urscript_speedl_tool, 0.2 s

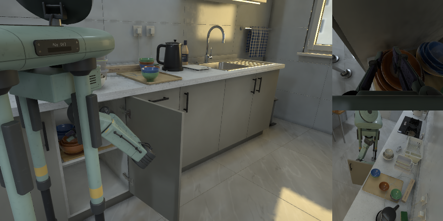R -528 582 1148, -83 52 -17, -29 -15 95, 25. Base. Camera 1150, 1 34 94, 100 -2 0

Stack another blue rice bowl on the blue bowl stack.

speedl(in_tool([0.067, -0.014, -0.090, -0.07, 0.24, 0.01]), a=5)
rq_move(201)
set_base([0.000, 0.000, 0.00])
